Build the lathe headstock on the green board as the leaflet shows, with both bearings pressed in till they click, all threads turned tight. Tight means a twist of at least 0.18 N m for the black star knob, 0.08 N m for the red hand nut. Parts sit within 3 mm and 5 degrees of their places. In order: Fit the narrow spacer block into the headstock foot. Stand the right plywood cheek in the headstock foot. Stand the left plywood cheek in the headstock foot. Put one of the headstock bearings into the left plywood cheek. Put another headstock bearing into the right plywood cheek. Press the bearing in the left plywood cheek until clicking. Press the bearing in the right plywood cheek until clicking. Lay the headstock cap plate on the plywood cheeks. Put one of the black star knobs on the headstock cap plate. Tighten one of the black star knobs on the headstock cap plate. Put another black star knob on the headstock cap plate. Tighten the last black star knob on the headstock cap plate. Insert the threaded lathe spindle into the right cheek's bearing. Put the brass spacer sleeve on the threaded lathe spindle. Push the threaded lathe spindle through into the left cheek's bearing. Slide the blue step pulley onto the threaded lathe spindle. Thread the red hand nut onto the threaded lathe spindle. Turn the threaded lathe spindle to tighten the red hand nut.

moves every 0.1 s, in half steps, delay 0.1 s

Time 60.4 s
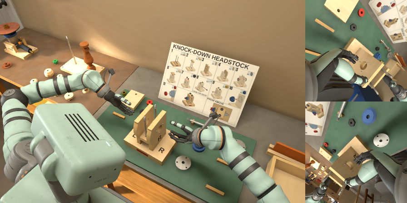C547 R517684381417500556500600501055t513506604i520573606m506573605e584667290 L475685409583503444494401486054t513494605i520427605m505427606e370659398

B519501501
hold
hold
hold
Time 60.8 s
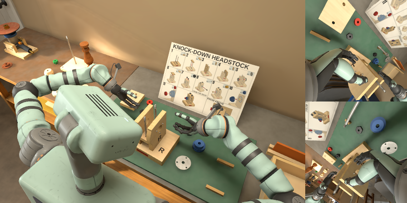C547 R522686391417500556499600499055t513506604i520573606m506573605e588667297 L479687418583503444495401487054t513494605i520427605m505427606e373659405

hold
hold
hold
hold
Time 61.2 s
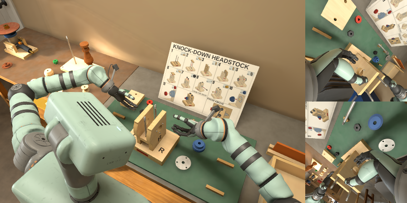C547 R520685388417500556500600500055t513506604i520573606m506573605e588668297 L478685415583503444494401486054t513494605i520427605m505427606e373659404

hold
hold
hold
L486498506
